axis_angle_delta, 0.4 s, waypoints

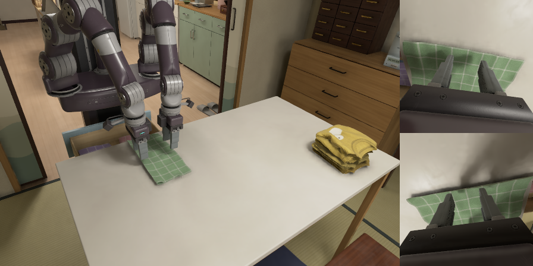R 432 -32 831, -1 5 -100, -100 0 1, 49. L 430 85 831, 0 -5 -100, 100 1 0, 49. Base. Camera 1170 -279 1420, -69 46 -56, 53 85 4

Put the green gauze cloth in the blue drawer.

right position: 0.1 0.9 -2.6; rotation: 0.99 0.10 0.09 0.4
left position: 0.1 -0.6 -2.4; rotation: -0.99 -0.14 0.01 0.9
base: 0.0 0.0 0.0
